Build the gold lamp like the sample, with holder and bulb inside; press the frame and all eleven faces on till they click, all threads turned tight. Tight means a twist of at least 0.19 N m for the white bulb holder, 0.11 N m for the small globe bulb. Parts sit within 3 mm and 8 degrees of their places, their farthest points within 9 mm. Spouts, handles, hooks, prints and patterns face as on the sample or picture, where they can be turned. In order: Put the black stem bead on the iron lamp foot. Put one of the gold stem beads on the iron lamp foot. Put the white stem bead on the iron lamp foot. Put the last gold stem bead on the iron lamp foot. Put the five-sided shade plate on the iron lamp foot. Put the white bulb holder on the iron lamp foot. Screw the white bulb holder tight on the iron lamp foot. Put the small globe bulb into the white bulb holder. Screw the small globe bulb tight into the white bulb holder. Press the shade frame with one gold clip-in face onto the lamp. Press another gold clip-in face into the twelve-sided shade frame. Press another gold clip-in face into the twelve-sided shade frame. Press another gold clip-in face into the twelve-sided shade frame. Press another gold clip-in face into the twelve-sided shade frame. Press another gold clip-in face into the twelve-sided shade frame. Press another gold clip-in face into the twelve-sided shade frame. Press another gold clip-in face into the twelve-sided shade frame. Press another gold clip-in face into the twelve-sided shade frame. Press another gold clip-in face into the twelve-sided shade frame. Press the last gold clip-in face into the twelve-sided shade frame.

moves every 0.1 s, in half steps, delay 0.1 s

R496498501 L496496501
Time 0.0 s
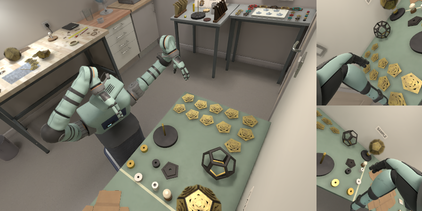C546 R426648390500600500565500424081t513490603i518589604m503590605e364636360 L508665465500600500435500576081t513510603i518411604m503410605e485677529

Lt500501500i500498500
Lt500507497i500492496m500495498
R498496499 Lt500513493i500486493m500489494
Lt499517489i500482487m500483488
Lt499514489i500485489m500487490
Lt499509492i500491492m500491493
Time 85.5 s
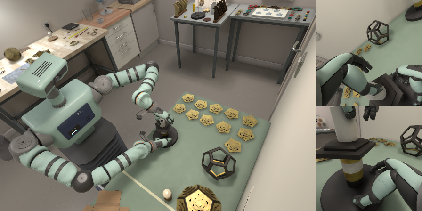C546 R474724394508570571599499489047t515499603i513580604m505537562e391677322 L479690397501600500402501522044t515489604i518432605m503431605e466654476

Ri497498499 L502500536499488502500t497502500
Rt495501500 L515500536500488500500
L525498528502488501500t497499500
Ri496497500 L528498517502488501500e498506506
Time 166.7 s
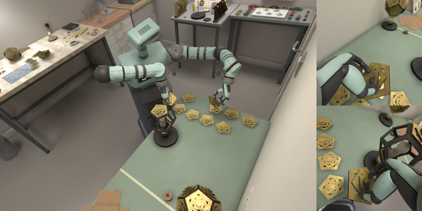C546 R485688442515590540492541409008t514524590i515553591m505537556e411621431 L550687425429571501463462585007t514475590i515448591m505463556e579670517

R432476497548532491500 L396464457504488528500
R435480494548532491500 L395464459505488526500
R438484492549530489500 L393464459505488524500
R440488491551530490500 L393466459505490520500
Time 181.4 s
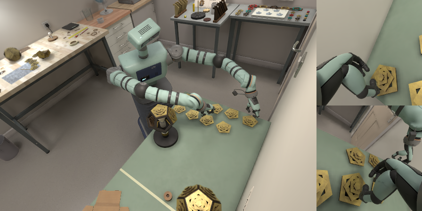C546 R543716425500600500595500530013t514522591i514557592m505537562e452660437 L604716417499600501464499593013t514479591i514442591m505463562e576680510

hold
R495504503 L496502499
R495514503500502500500 L497512497498500499500
R496528501500504500500 L497526495
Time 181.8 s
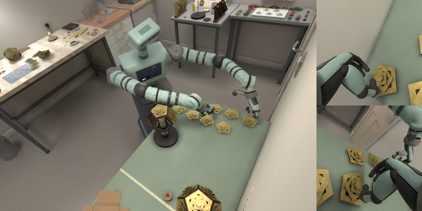C546 R542717425500600500595500530013t514522591i514557592m505537562e452661436 L604717417500600500464499593013t514479591i514442591m505463562e576680510

R496536501500506500500 L498534493498502499500
R496534501 L497532495
R495526503 L496524499
R494520500 L496518499
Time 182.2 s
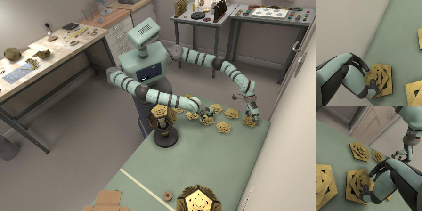C546 R542725425500600500596501527013t514522591i514557592m505537562e452664436 L604725416500600499465501594013t514479591i514442591m505463562e575684508

R495512496 L497510495
R495508496 L497504495
hold
hold
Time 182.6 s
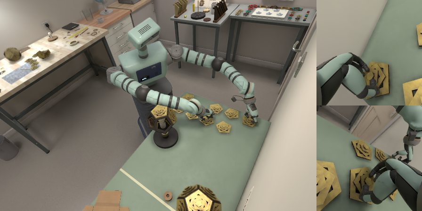C546 R542727425500600500596500527013t514522591i515557591m505537562e452667437 L604727415500600500465500594013t514479590i514442591m505463562e574685508

Rt501503500i500497500 Lt500497500i500502501
Rt501505499i500495500 Lt500495500i500504501
Rt501505500 Li500505500
Rt500503500i500495500 Li500505500
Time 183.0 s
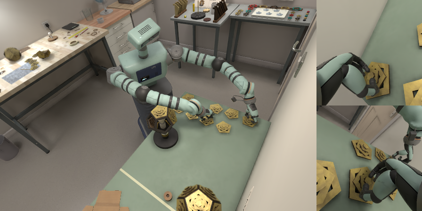C546 R542727425500600500596500527008t515525590i515554591m505537562e452667436 L604727415500600499465500594009t514476591i514445592m505463562e575685508

Rt500498500i500499500 Li501505500
Rt500500499i501497499m500500499 Lt500502499i500502499
Rt500501498m500500497 Lt500500499i501503498m500500498
Rt500502499 Lm500500497
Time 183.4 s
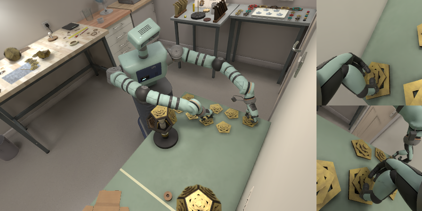C546 R542727425500600500596500527008t515524591i515553592m505537562e452667436 L604727415500600499465500594008t514476591i515448592m505463562e575685508

Rm500500497 Lt500496499i500503499
Rm500500498 Lm500500497
Rm500500498 Li500503499
Lm500500497
Lt501497499
hold
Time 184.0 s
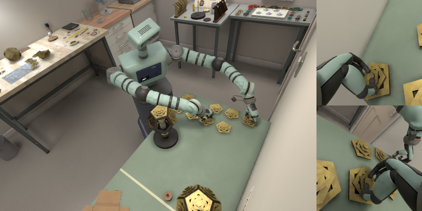C546 R542727425499600500596501527008t515524590i515553592m505537557e452667436 L604727415500600499465500594007t514476591i515448592m505463557e575685508

R496494501 L498494501
R496488501 L498488501
R495470503 L496472501
R493450504 L495456503
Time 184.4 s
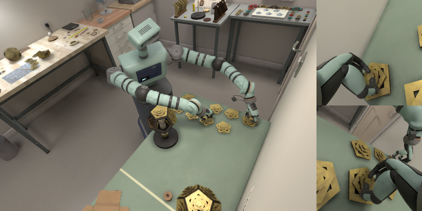C546 R542726424499600500596501527008t515524590i515553592m505537557e452666436 L604726415500600499465500594007t515476591i515448592m505463556e575685508

R482422499497500503500 L497452503
R469398493496500505500 L497460503
R454394487 L496474501
R443398481
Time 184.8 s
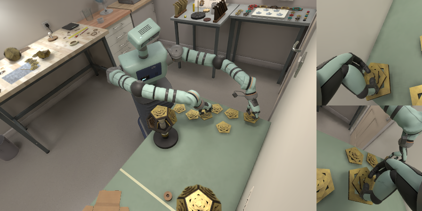C546 R538708423497600498596503527008t515524590i515553592m505537557e448654434 L604717415500600499465501594007t515476591i515448592m505463556e575681508

R434408475502500499500
R431422472503500497500t501503499i500497499
R444448477503500497500 L497496503
R460470486502500499500m500500499
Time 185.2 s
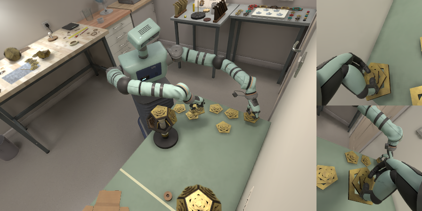C546 R525690417500600499596501527008t515524590i515553592m505537557e434641429 L604717415500600500465500594007t515476591i515448592m505463556e575681508

R479486494t500503499
R492494498
hold
Rm500500501
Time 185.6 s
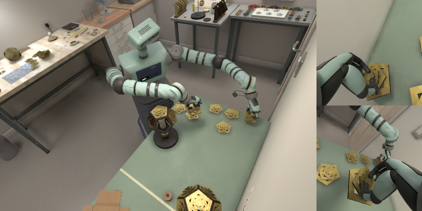C546 R521687416500600500596500527008t515524591i515552592m505537556e429638427 L604717415500600499465500594007t515476591i515448592m505463556e575681508

hold
hold
R495490503 L498488501
R494474505e505492506 L497472503e488488490
R496454505e504476514 L497452503499500498500e481474488
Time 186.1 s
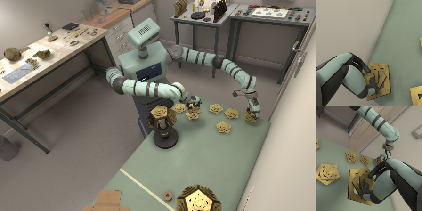C546 R521686416499600500596501527008t515524591i515552592m505537557e429638427 L604716415500600500465500594007t515476591i515448592m505463556e575681508

R496442507499500498500e509466519 L494440505e475464486
R494448507e511470520 L494446505e472466481
R496458501e513476518 L496456501e473466480
R499468498e516480517 L498468499e474468482
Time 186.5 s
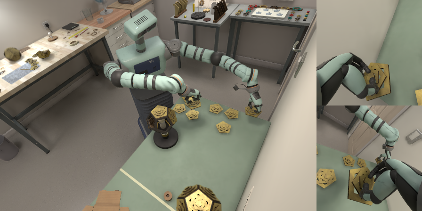C546 R521674417500600499596500527008t515524591i515552592m505537557e429630431 L604704416501600498465502594007t515476591i515448592m505463556e572673507

R499472498e516482517 L498472499e472468481
R498478499500500500500e516486515 L498480501e469468478
R496492499 L497492503502500501500e475484480
L495500503
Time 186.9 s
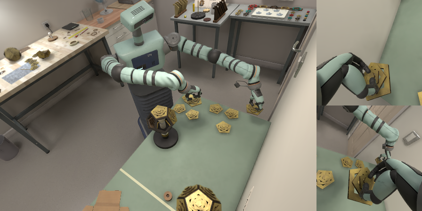C546 R521669416500600500596500527008t515524591i515552592m505537557e431625434 L604699415500600499465501594007t515476591i515448592m505463556e566666504

hold
hold
R497494503500500500500
B501499500
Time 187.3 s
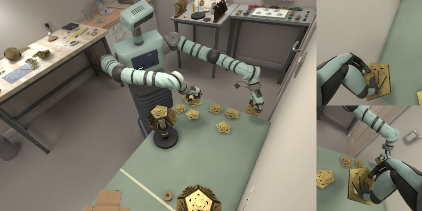C546 R522670415500600500596500527008t515524591i515552592m505537557e432625434 L604700415500600500465500594007t515476591i515448592m505463556e565666503

B505493500
B512484500
B515480501
B512484500
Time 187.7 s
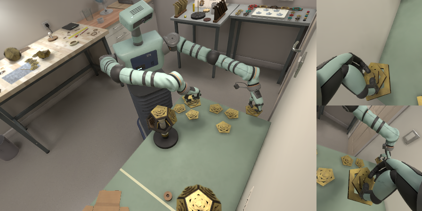C546 R519670412500600499596501527008t515524591i515552592m505537557e429625431 L602700412500600499465501594007t515476591i515448592m505463556e563666499

Lt500496498
hold
hold
hold
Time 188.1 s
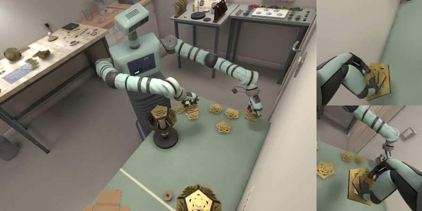C546 R516670407500600500596500527008t515524591i515552592m505537557e427625426 L599700407500600500465500594007t515475590i515448592m505463556e561666495

hold
hold
hold
hold
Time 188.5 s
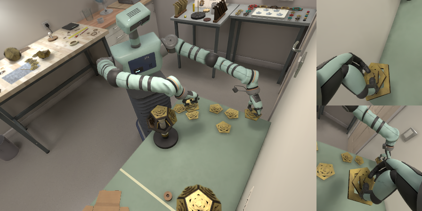C546 R517670407500600500596500527008t515524591i515552592m505537557e427625426 L599700407500600500465500594007t515475590i515448592m505463556e560666495

hold
hold
R492492500501500498500 L489496503499500502500
R481484494501500496500 L477496502501498504500
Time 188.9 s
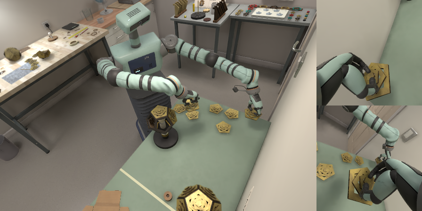C546 R517670408500600500596500527008t515524591i515552592m505537557e427625427 L599700408500600500465500594007t515475590i515448592m505463556e561666495

R462466489503496490500 L451496504504494514500
R442448483504494485500 L427496508505490524500
R425440478507492477500 L414494510506486531500
R417440478509490469500 L411496514508484538500
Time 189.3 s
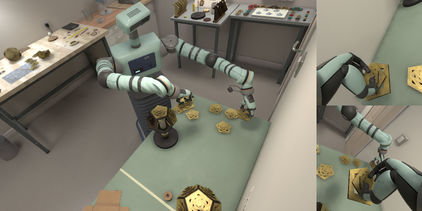C546 R508662404509600502595491530008t515524591i515552592m505537557e417622423 L587700408486599502460492591007t515475590i515448592m505463556e561669497

R414450475510488465500 L416498511508484544500
R416462473511484462500 L424498509509482548500
R418474474510482457500t499503499 L431498509511480549500
R419482477511482455500i500496498m500500499 L435500508510480551500
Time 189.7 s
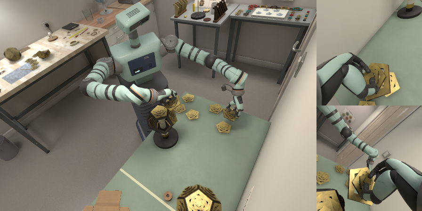C546 R491652399536593511585463537008t515524591i515552592m505537557e395627417 L569700411455589504454472584007t515475590i515448592m505463556e561672499

R419494477513482456500 L439500509510480551500
R419506477513480456500t500503499i501496498 L443500510510480551500
R419518478512480458500m500500499 L445502509510478551500
R421532479512480460500 L448502508508478550500
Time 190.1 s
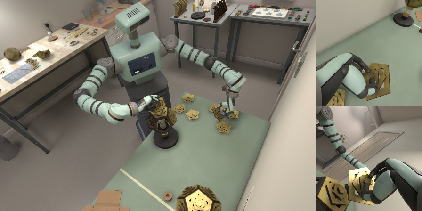C546 R474651394562575525562434543008t514524591i515552592m505537556e379641415 L555700412424565501456448574007t515475590i515448592m505463556e560675500

R423548480511480462500 L447502510508480550500
R428562481510482465500 L445504509510480551500
R439574488508484471500 L445504509510480553500
R452578494507488477500 L443502510510480551500
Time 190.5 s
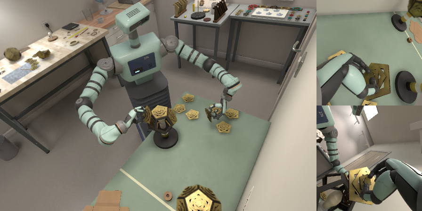C546 R458662390575553539535418545008t514524591i515552591m505537556e373656416 L542700413406532490469428563007t515475590i515448592m505463556e560682504

R475556501504492487500 L440502512508480550500
R494530507502496494500 L436502511508480550500
R502510507501498498500t501503499i500497499 L432502511509480548500
Rm500500501 L426502512509480546500
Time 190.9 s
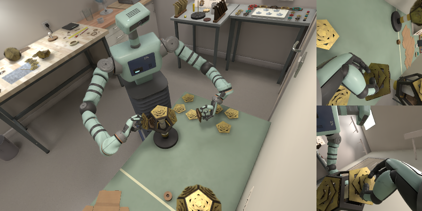C546 R454672389578545544525414544008t514524591i515552591m505537556e374665417 L528700414403495476490416553007t515475590i515448592m505463556e557693511

L418502509509482546500
L410500509508482544500
L406496508506484537500
L409494505506488531500
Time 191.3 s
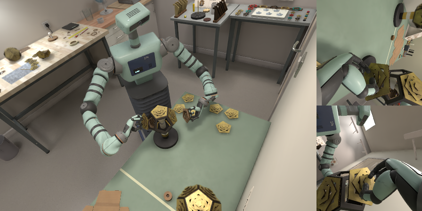C546 R454673390577545544525414544008t515524591i515552592m505537557e375665417 L510700416415466461512413548007t515475590i515448592m505463556e549705518

L432492499504492522500e461532499
L459492497500496513500
L482494499501498504500
hold
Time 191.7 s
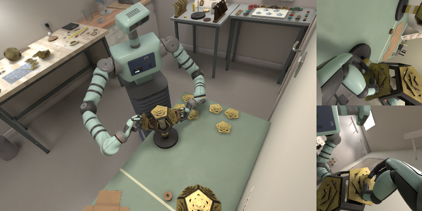C546 R454673389577545544525414544008t515524591i515552592m505537557e375665417 L497699415423455455522414547007t515475590i515448592m505463556e541712519

L501496504500500500500
hold
hold
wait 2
R501498504 L501498502
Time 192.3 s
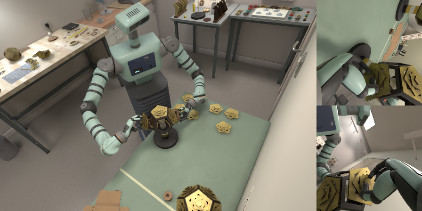C546 R454673389577545544525414544008t515524591i515552592m505537557e375665417 L497698415423456455522414546007t515475590i515448592m505463556e541712519

hold
R501496504
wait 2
R505500504500498500500 L497494497500498500500
R512502503498496501500 L490490491500494500500
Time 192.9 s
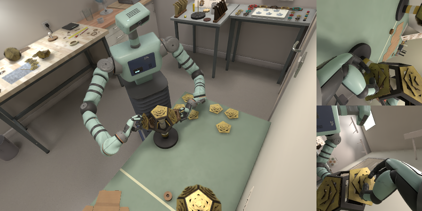C546 R454673390577545545525414544008t515524591i515552592m505537557e375666417 L497698415423456455522414546007t515475590i515448592m505463556e541712519

R517506505495494503500 L484488485500488500500
R523508507495492503500 L480486482500486500500
R521508508497494503500 L481486486500490500500
R516504509498496501500 L484486491
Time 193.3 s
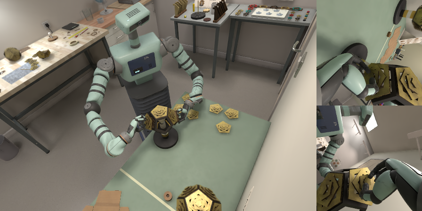C546 R458675390574548547524415547008t515524591i515552592m505537557e381666416 L494696411427456448518414548007t515475590i515448592m505463556e540712517

R512502510 L487490494500498500500
R510502509 L489492495
R509504511 L488490497
R509502511 L488490497
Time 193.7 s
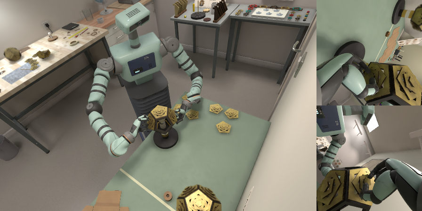C546 R461677391573548548524416548008t515524591i515552591m505537557e383666415 L491695409428456447518414548007t515475590i515448592m505463556e539712515

R512504510 L488490497t500498500i501504499
R513504512 L487490494
L487490494
hold
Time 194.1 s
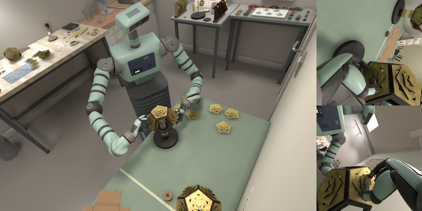C546 R461677392574548548524416548008t515524590i515552590m505537557e383667416 L490694409428456447518414548007t515475589i515448591m505463556e539712514

hold
R511502514498506499500t500506498i501495499m500500499 L490492493501506498500t500495499i501506498m500500499
R508502517498512499500t500507498i501494499m500500498 L491492489501512498500t500494499i501507498m500499498
R506504521500516500500 L492492485500518500500m500500498
R505504524500522500500m500500498 L495492482500524500500m500500498
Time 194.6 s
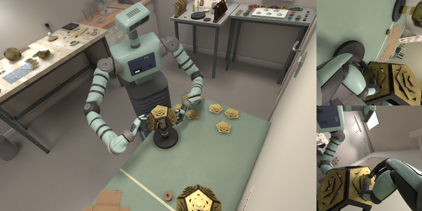C546 R461677392577548543527416547008t515524590i515552590m505537555e379667416 L491694408425456451520414547007t515475589i515448591m505463555e540711513

R505502526500530500500m500501498 L496492478500530500500m500499498
R504502528500532500500 L495490476500532500500
R506502529500530500500 L492490477501532498500
R507502525500526500500 L489490480499528498500
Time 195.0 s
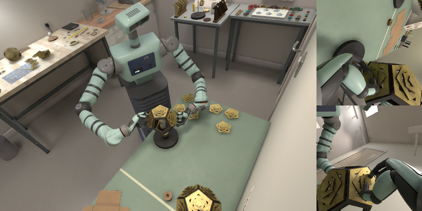C546 R460677396584548525536416539009t515524590i515552590m505538553e364669421 L492695404416456469530414541008t515475589i515448591m505462553e540706503

R508502521500520500500 L487490486498520499500
R510502517500514500500 L486490492500514500500
L485490496500508500500
R512502508498502501500
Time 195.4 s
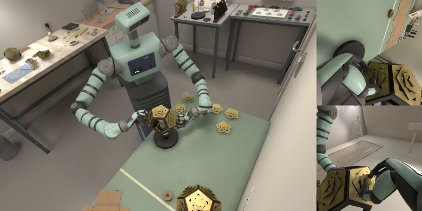C546 R459677398587548513542416534009t515524590i515552590m505538553e355670425 L493694402412456481535414537008t515475590i515448591m505462553e539700495

L485490500
R512502508500500500500
hold
R510502507t500505499i501495499 L487490500t500495499i500505498
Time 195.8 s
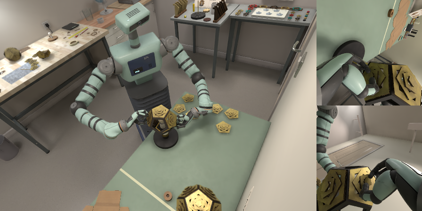C546 R459677398587548513542416534009t515524590i515552591m505538553e354670425 L493694402412456481536414536008t515475590i515448591m505462553e539700494

R505498506t500502500i500498500 L493494502t500498500i500502500
R497496503t500499500i500501500 L499498502t500501500i500499500
R497494503t500498500i500502500 L501498502t500502500
Rt500497500i500503499 Lt500503500i500497500
Lt500503500i500497500
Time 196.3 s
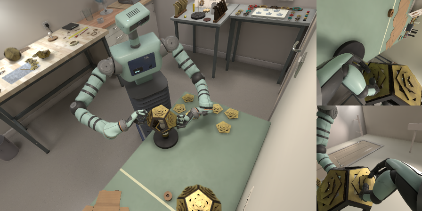C546 R459677398587548513542416534010t515523590i515553591m505538553e354670426 L493695402412456482536414537009t515477590i515447591m505462553e539700494

R497498503i499503500m500499503 L503498503t500501500i500496500m500501504
R493494502t499500500i499503501m500500505 L507500504i499497500m500501505
R489490503m500500505 L515504506m500502506
R477488508498498501500m500500505 L540512512500502492500t499500501m500500505
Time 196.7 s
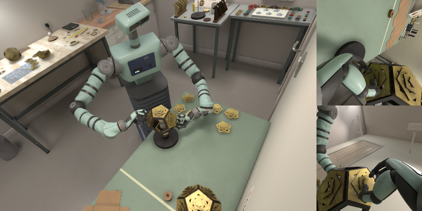C546 R458676398587548513542416534013t515521591i514556591m505537557e353670426 L494695402412456481536414537013t515478590i515443591m505463557e539700494

R469490520497498503500m500499504 L568520518501502484500m500500504
R480504555496494507500m500499503 L588518526502502473500m500500503
R499522589492490512500m500500502 L597512530502504465500
R514532602489488518500 L593506531500506456500
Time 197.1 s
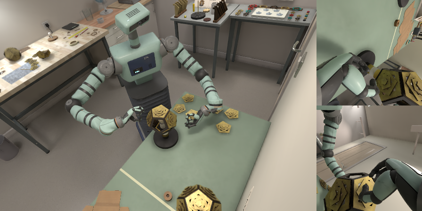C546 R453677407584552514544419538013t514521591i514557591m505536561e348667429 L510700406406470482522409535013t514478591i514443591m505463561e545696497

R525536601488486519500m500500501 L585504529502506451500
R534534597487482523500 L576502526502504449500
R540532591484480527500 L568500524503506447500
R546530586483478530500 L562498524502506444500
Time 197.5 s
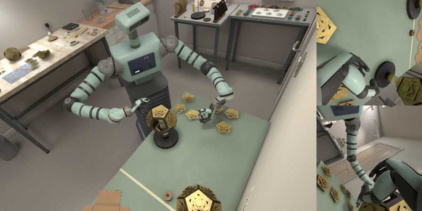C546 R459686428573566517552431550013t514521591i514557591m505537562e347664429 L528703412401507486488407534013t514479591i514443591m505464562e556685500

R551528583482476532500 L558498523502506444500
R554526578480476532500 L556498523502506444500e517466505
R558524573480476534500 L554498522502506442500e513472506
R561524568480476534500 L552498521502506442500
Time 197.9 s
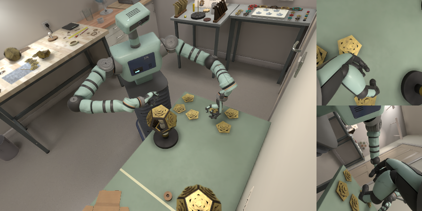C546 R470693446552584518555452568013t514521591i514557591m505536562e362654419 L542705417413548491452419534013t514479591i514443591m505464562e562676503

R564524567482476532500 L552500521504506445500
R568524566483476530500 L552500521504504445500
R575526564481476530500 L554500522502504444500
R580526561484480527500 L557502525502506444500
